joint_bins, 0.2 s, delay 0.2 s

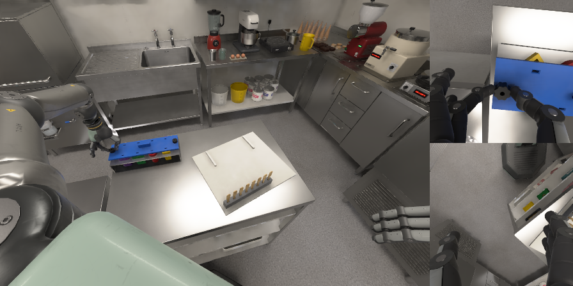R joints -17 129 29 136 -65 29 68, 378 -303 367, 0 0 -100, 0 100 0, 126, tips 0 -75 145, 23 74 147, 0 74 147, -23 74 147. L joints 88 72 -121 48 -64 21 -159, 406 740 111, -1 0 -100, 64 -77 -1, 21, tips 0 22 144, 23 -77 145, 0 -16 146, -23 -79 145. Torso joints 929. Base. Head 25 47. Camera 126 37 755, 61 29 -74, 43 -90 0

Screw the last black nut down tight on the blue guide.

128 128 128 128 128 128 128 255 128 128 128 128 128 128 128 128 128 128 128 128 126 126 130 125 126 129 139 46 128 131 129 128 128 128 128 123 130 128 127 128 128 128 128 128 128 128
